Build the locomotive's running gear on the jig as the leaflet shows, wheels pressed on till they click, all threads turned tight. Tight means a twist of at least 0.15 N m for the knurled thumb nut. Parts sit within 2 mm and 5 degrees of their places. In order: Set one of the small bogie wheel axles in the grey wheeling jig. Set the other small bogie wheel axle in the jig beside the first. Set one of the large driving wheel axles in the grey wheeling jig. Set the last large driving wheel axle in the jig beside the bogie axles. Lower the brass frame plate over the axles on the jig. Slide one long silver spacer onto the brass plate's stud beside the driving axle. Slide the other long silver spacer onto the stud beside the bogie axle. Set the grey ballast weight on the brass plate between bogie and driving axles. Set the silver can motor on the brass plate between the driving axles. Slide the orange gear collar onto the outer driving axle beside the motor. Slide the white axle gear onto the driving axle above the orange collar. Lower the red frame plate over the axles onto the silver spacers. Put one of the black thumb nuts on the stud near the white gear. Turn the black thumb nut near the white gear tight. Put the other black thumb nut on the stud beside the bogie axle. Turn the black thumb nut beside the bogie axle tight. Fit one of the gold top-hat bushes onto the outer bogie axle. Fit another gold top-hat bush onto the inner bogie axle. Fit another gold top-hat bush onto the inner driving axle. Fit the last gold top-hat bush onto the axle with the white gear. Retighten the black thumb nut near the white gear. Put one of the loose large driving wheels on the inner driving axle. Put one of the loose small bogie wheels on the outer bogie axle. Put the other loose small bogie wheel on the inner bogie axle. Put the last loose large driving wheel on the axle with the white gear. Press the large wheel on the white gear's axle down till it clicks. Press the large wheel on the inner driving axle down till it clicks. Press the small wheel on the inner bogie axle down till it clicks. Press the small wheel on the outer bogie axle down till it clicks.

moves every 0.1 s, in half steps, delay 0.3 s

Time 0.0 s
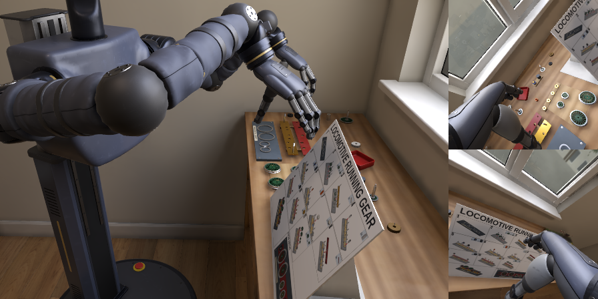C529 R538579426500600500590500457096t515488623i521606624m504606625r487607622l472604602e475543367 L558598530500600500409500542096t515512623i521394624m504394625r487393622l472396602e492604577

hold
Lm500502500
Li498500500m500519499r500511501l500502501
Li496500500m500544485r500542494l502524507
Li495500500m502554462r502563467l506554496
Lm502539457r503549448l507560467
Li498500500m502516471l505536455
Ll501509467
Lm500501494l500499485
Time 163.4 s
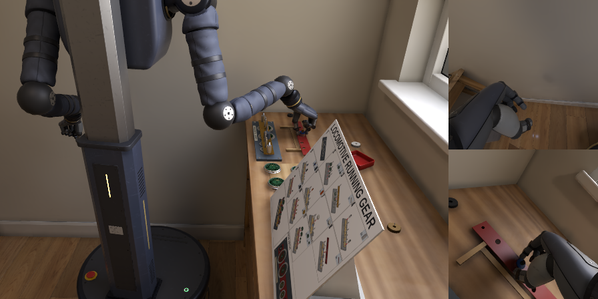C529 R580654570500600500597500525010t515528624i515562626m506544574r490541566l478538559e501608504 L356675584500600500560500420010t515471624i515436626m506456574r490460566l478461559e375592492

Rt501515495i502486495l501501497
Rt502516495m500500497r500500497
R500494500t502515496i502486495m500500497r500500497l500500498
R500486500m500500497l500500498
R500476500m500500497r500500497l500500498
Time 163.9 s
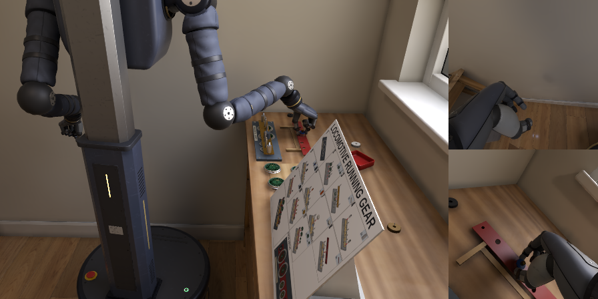C529 R580654570500600500597500525008t515529624i516560625m506544571r490541563l479540556e501608504 L356675584500600500560500420010t515471624i515436626m506456574r490460566l478461559e375592492

R496466501
R485444505500502500500m500500497r500501497l500501498
R469428509500506500500
R441438517500506500500m500500497l500501498e492498492
R414460523498506500500m500500497r499501498e491494479
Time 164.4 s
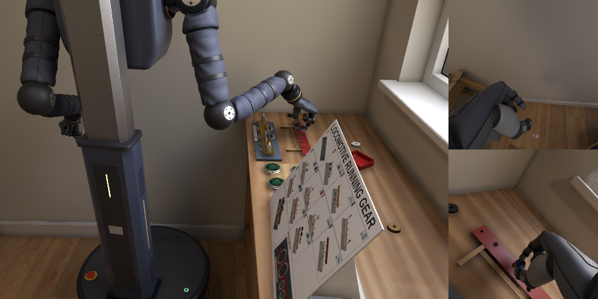C529 R579648570500600500597500525008t515529624i516560625m506545567r490541559l479540554e502608504 L356675584500600500560500420010t515471624i515436626m506456574r490460566l478461559e375592492

R403478526498506500500e498492473
R401490528500506500500e506490475
R408510525500504500500e493496486
R423530523500504502500e494498490
R454548514e496498491
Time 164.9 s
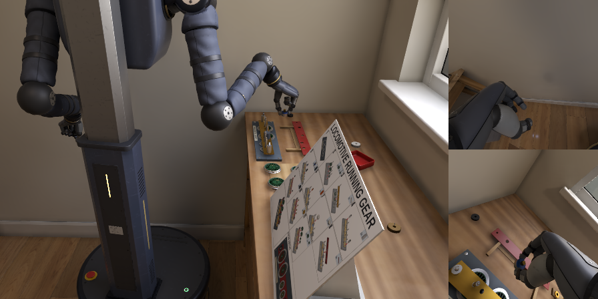C529 R559635576501600500598499519008t515529624i516560625m507545563r490542556l478541551e500607501 L356675584500600500560500420010t515471624i515436626m506456574r490460566l478461559e375592492

R485558503e494498492
R498550500e491500494
R500532500e495500497
R500514500
hold
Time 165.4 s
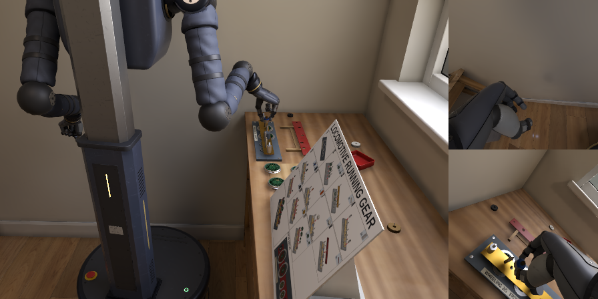C529 R546646579500600500599500517008t515529624i516560625m507545563r490542556l478541551e498606498 L356675584500600500560500420010t515471624i515436626m506456574r490460566l478461559e375592491

hold
R500504500
R500508502
R498510501
R498510500
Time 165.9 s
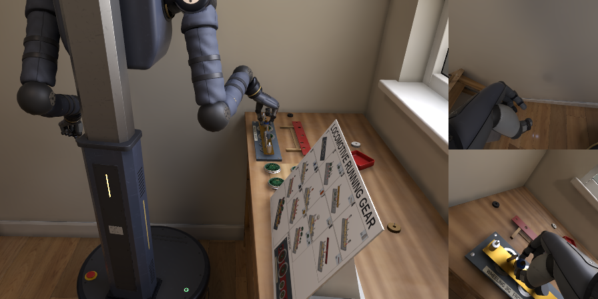C529 R546649579500600500599500517008t515529624i516560625m507545563r490542556l478541551e498606497 L356675584500600500560500420010t515471624i515436626m506456574r490460566l478461559e375592491

hold
hold
hold
hold
hold
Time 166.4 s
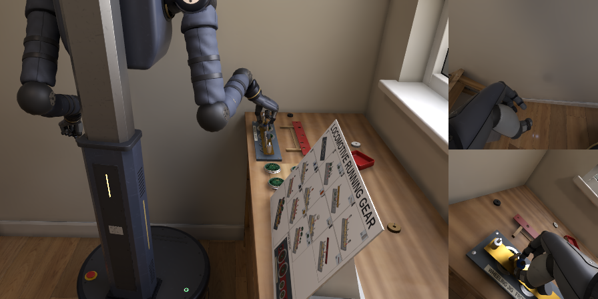C529 R546651579500600500599500517008t515529624i516560625m507545563r490542556l478541551e497606497 L356675584500600500560500420010t515471624i515436626m506456574r490460566l478461559e375592491

R502500500
R502504500
R500506500
Re511496496
R500504500
Re511496498
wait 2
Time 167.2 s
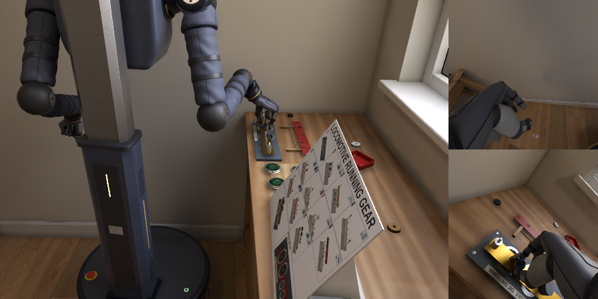C529 R546652579500600500599500517008t515529624i516560625m507545563r490542556l478541551e498606497 L356675584500600500560500420010t515471624i515436626m506456574r490460566l478461559e375592491

hold
Rt501508498i501493498
Rt500501500i500499500
Rt500498500i500501500
Rt500497500i500502500
Rt500496500i500503500
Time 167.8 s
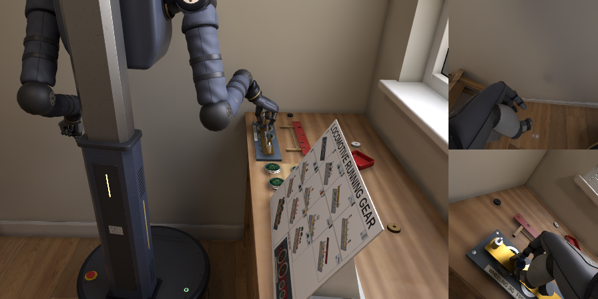C529 R546652579500600500599500517008t515529624i515560625m507545563r490542556l478541551e499605497 L356675584500600500560500420010t515471624i515436626m506456574r490460566l478461559e375592492

Rt500493500i499509500m500500502r500499502l500500502
Rt500496500m500497504r501497503l501498503
Rt501499500m500499507r500499506l501498505
Ri500502500m500500506r500500504l500499503
Rm500501506r500500503l500500502
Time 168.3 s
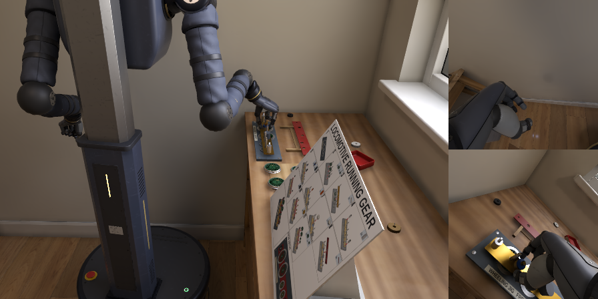C529 R546652579500600500599500517017t514524624i515566626m507545563r490542556l478541552e499605497 L356675584500600500560500420010t515471624i515436626m506456574r490460566l478461559e375592492

Rm500500505r500500502l500500502
Rm500500502r500500502
Rm500500501r500500502l501500502
Rr500500502l501500502
Rr500500502
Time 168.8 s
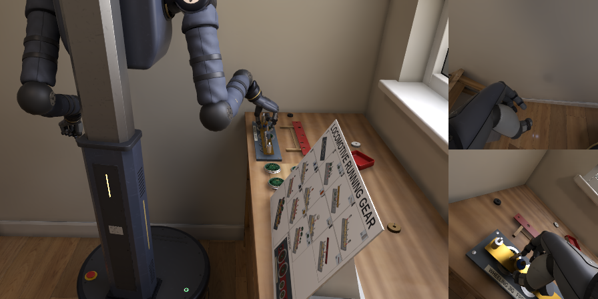C529 R546652579500600500599500517020t515522624i515572626m507543573r490540563l478539557e499605497 L356675584500600500560500420010t515471624i515436626m506456574r490460566l478461559e375592492

R500492500
R500480500
R500458500
R500436500
R512432484500510500500
R531448458500522500500e508496494
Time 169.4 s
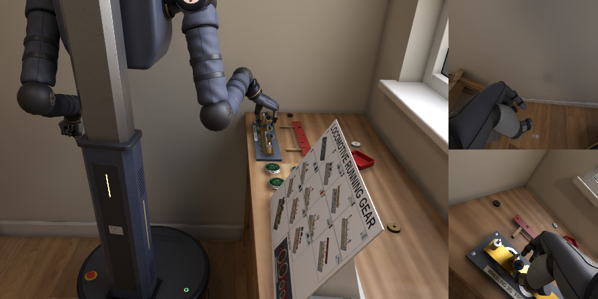C529 R546649579500600500599500517020t515522624i515572626m507543574r490540566l479539559e499605497 L356675584500600500560500420010t515471624i515436626m506456574r490460566l478461559e375592492

R548468435500532500500e502492482
R559488424500534500500e495490478
R563500418500534500500e491490477
R563504418500534500500e494492480
R563504418498536500500e497492485
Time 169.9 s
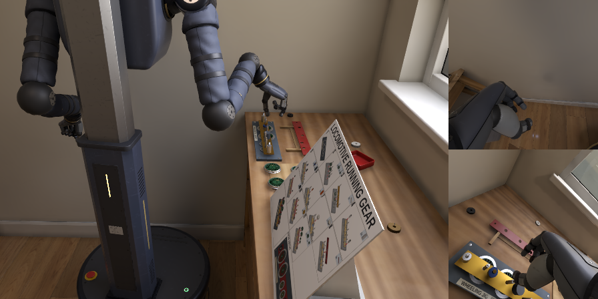C529 R554635569500600500600500499020t515522624i515572626m507543574r490540566l479539559e501604495 L356675584500600500560500420010t515471624i515436626m506456574r490460566l478461559e375592491

R565506419498536500500
R565506419500534500500
R563506418500534498500
R563506418499534498500
R562508420498534500500e520496501
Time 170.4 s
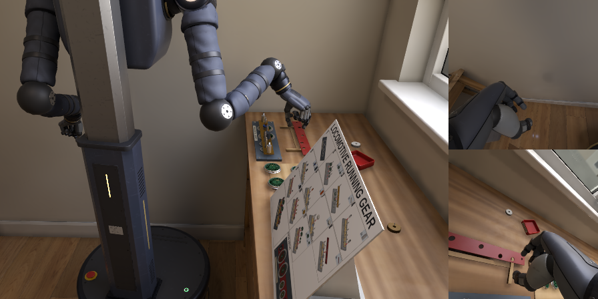C529 R571637547500600500594500467020t515522624i515572626m507543574r490540566l479539559e500602490 L356675584500600500560500420010t515471624i515436626m506456574r490460566l478461559e375592492

R559518424500534500500e524496504
R556532431500532500500e520500511
R539540450500528500500e515506516
R518540477499520498500
R503530495499512498500
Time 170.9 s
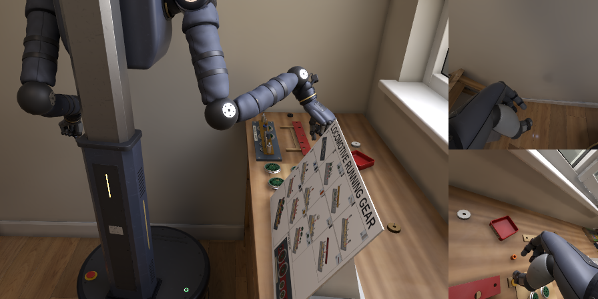C529 R588640525500600501579501438020t515522624i515572626m507543574r490540566l479539559e503601490 L356675584500600500560500420010t515471624i515436626m506456574r490460566l478461559e375592492

hold
hold
hold
hold
R504508501t500501500i501497499
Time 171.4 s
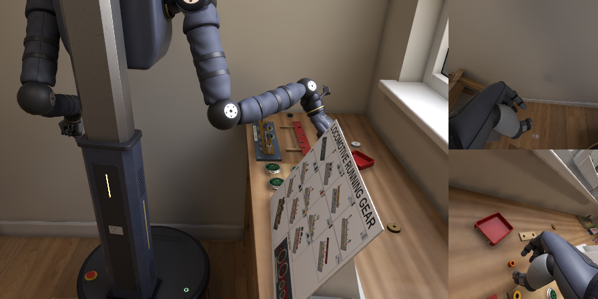C529 R591648520500600500570500429020t515522624i515572626m507543574r490540566l479539559e505603494 L356675584500600500560500420010t515471624i515436626m506456574r490460566l478461559e375592491

R508516502t500506499i501492498m500501499r500500499l500500499
R508528502500500502500t500501500i500498500m499501501r500500501l500500501
R506538501t500505499i500495499m499500500r500500499l500500499
R504534501t501509498i501491498m500500497r500500497l501500497
R500524500t500499500i500501500m500500501r500500501l501500500
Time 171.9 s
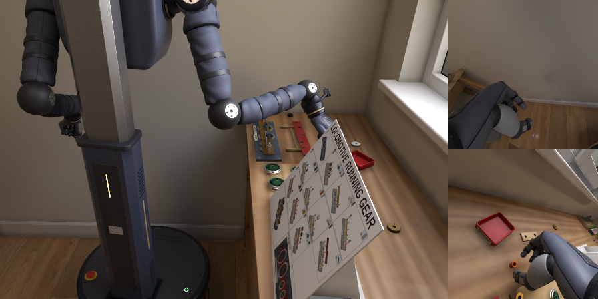C529 R592650520500600500570500429014t515526624i516567624m507543573r490540565l479539559e505603495 L356675584500600500560500420010t515471624i515436626m506456574r490460566l478461559e375592491

Rt500503500i500498500m500500501r500501500l500501500
R500502500t499496502i499505502m500500502r500500502l500500502
Ri499503501m500500501
hold
Rt500505500i500496500
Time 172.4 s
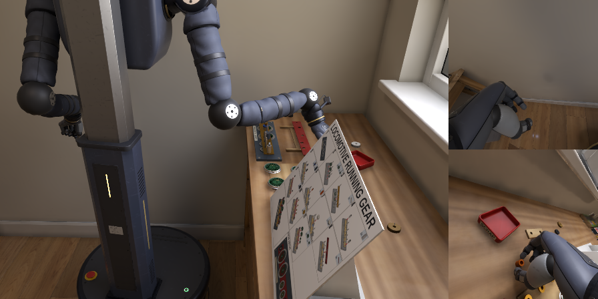C529 R593657520500600500570500429009t516530623i516564624m506543573r490541565l479539558e506604497 L356675584500600500560500420010t515471624i515436626m506456574r490460566l478461559e375592491

Rt500507500
Rt500506500i500495500
Rt500505500i500495500
Rt500505500i501495500
Rt500505500i501495500
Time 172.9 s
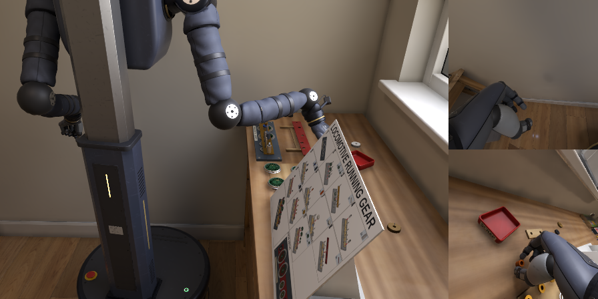C529 R593657520500600500570500429006t515532625i515563625m506543574r490540566l479539560e506604497 L356675584500600500560500420010t515471624i515436626m506456574r490460566l478461559e375592491

Rt500504499i500496499
Rt501508497i501492497m500500498r500501498l500501498
Rt501512495i502488495m500500497r500500497l501500497
Ri502489496m500500497r500500497l501500497
Rt502513496i502489496m500500497r500500497l501500497
